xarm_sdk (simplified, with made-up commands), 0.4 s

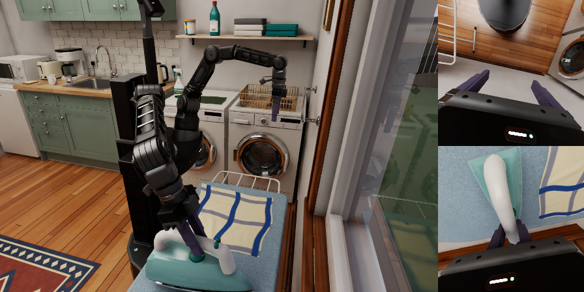R 466 -684 1015, 40 0 -92, 1 100 1, 29. L 550 195 1070, 0 0 -100, 0 100 0, 110. Camera 660 -1139 1530, -27 86 -44, 96 30 -1
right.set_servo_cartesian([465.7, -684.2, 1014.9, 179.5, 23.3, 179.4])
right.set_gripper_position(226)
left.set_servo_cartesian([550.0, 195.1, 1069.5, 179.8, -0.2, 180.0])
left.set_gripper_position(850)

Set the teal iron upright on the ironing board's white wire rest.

right.set_servo_cartesian([466.5, -618.7, 1066.1, 179.9, 24.1, 179.6])
right.set_gripper_position(3)
left.set_servo_cartesian([548.8, 197.6, 1069.7, 180.0, -0.1, 180.0])
